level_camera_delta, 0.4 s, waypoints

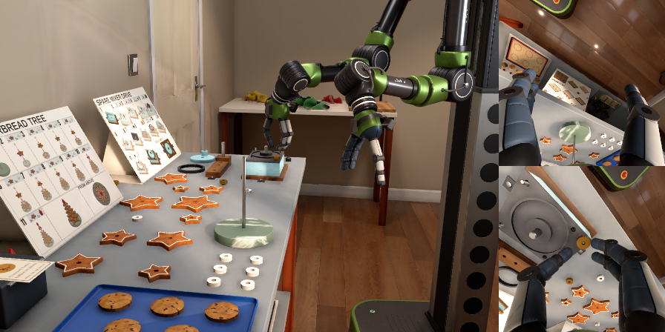R 91 336 1603, 0 100 0, 68 0 -73, 26, tips 0 -22 145, 12 21 146, -12 21 146. L 287 319 1207, 0 100 0, 35 0 -94, 126, tips 0 75 145, 12 -74 147, -12 -74 147. Base. Camera 1302, 0 25 97, 100 -1 0

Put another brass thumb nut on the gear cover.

R501492515500500500507t500497500i500503500m500503500 L500500500500500500500m500500500 B500500500
